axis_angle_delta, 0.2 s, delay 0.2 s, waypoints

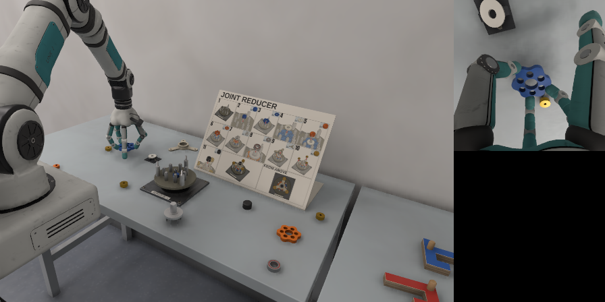R 596 280 44, 0 0 -100, -39 92 0, 55, tips 0 -34 146, 98 -32 141, 20 30 146, -20 30 146, -100 -33 140. Base. Camera -175 -571 565, 79 43 -43, 50 -86 5

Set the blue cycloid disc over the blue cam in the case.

position: 0.1 0.0 0.9; rotation: -0.44 0.89 -0.11 0.1; gripper: 4.0; thumb: 0.0 2.3 -1.1; index: -0.3 0.1 0.2; middle: -1.0 -1.8 -0.8; ring: 1.0 -1.8 -0.8; little: 0.1 0.0 0.1
base: 0.0 0.0 0.0
